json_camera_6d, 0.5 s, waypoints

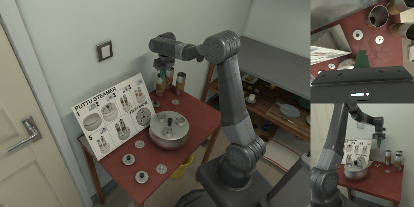R 43 -154 1195, -6 72 70, 85 -33 42, 0. Base. Camera 916, 4 -74 -67
{"arm": {"position": [0.043, -0.154, 1.195], "rotation": [-0.530, -0.614, 0.584, 0.845, -0.333, 0.418], "gripper": 0.000}, "base": [0.000, 0.000, 0.000]}

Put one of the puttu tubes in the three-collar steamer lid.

{"arm": {"position": [0.042, -0.192, 1.242], "rotation": [-0.497, -0.609, 0.618, 0.866, -0.307, 0.394], "gripper": 0.038}, "base": [0.000, 0.000, 0.000]}
